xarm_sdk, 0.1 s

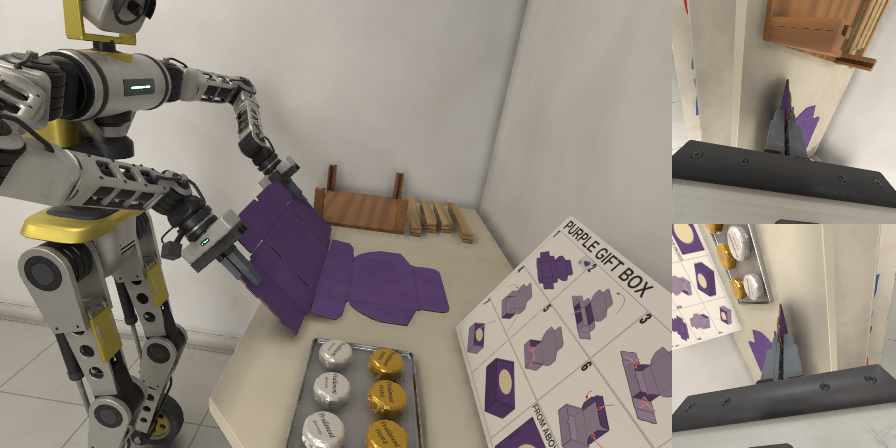R 432 -231 937, 72 0 -69, -69 0 -72, 2. L 432 257 937, 72 0 -69, 69 0 72, 2. Base. Camera 617 -885 1311, -7 93 -35, 99 11 10
right.set_servo_cartesian([431.6, -231.2, 936.8, -133.8, 0.0, -89.9])
right.set_gripper_position(17)
left.set_servo_cartesian([432.3, 256.9, 936.9, 133.8, 0.0, 89.8])
left.set_gripper_position(17)
base.move(0.0, 0.0, 0.0)

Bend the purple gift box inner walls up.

right.set_servo_cartesian([430.3, -235.0, 952.5, -146.6, -0.2, -89.9])
right.set_gripper_position(0)
left.set_servo_cartesian([430.7, 256.6, 952.6, 146.3, -0.2, 90.3])
left.set_gripper_position(0)
